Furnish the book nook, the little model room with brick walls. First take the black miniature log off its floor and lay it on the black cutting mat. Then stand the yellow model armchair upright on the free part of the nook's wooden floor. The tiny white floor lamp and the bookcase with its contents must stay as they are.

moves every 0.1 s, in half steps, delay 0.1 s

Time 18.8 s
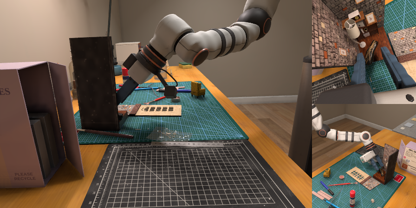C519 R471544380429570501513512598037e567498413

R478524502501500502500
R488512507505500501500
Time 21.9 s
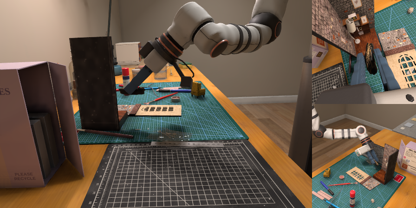C519 R483535382428570506508500600023e578503417

R538502478500466500500
R538502473500464500500
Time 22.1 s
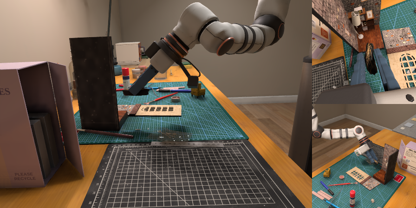C519 R487536380428570497496500600023e582504420

R535504470500462500500
R532506465500462500500
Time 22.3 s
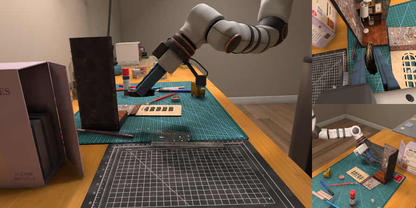C519 R491536377430570487482500598023e586505422

R528508460500462500500
R525510455498462501500
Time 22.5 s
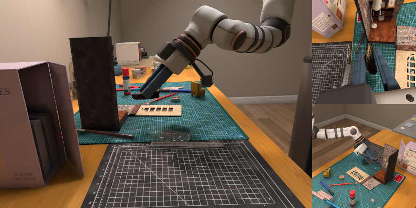C519 R494537373432570477468500595023e587505423

R523510449498462501500
R519510447500462500500
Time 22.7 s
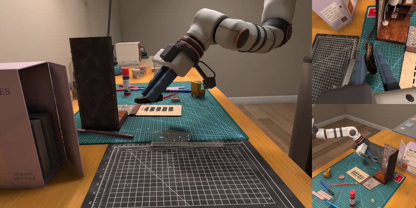C519 R497538368436569467454500589023e588505422

R519510447500462500500
R521510448500462500500
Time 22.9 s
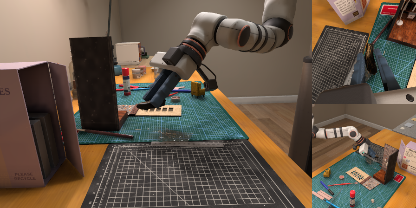C519 R499539362441569458441499581023e587505421

R521510448499462498500
R522510447499462498500
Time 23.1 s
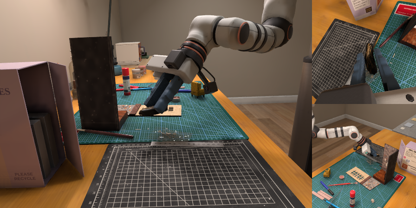C519 R501540356448569450430499572023e586505420

R522510447500464500500
R521512448500464500500
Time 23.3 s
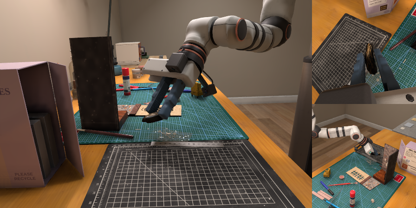C519 R503542351456569443421500561023e584504418

R521510448500462500500
R521510453500464500500
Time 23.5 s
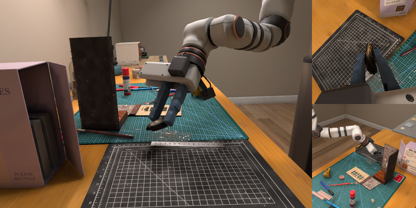C519 R505543345464569437413500549023e581503416

R520512456499466498500
R516526467499474498500
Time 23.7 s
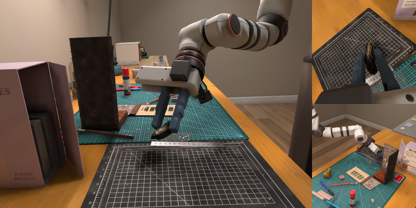C519 R508544340473569433407500537023e578502413

R511542479500484500500
R507546491
